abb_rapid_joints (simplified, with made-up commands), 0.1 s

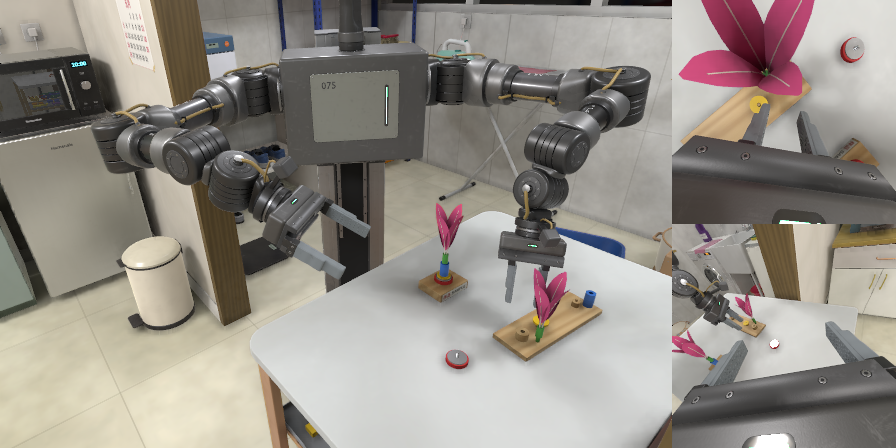R joints 87 37 -83 93 -31 8 -96, 659 -56 1037, 36 83 -42, 92 -40 0, 110. L joints 94 45 -105 106 -61 -13 -55, 575 276 847, 33 -15 -93, -39 -92 1, 39. Torso joints 665. Base. Camera 1233 -89 1396, -88 2 -48, 5 100 -4
T_ROB_R: MoveAbsJ [86.9,36.8,-82.8,93.1,-31.0,8.3,-96.2], v10, fine, tool0;
T_ROB_R: g_MoveTo 110.0;
T_ROB_L: MoveAbsJ [94.2,45.3,-104.6,106.1,-60.8,-12.7,-54.7], v10, fine, tool0;
T_ROB_L: g_MoveTo 39.1;
Set_torso [665.3];
Set_base [0.0,0.0,0.0];

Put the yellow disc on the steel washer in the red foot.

T_ROB_L: MoveAbsJ [93.1,47.1,-104.7,101.7,-58.9,-12.3,-58.8], v300, fine, tool0;
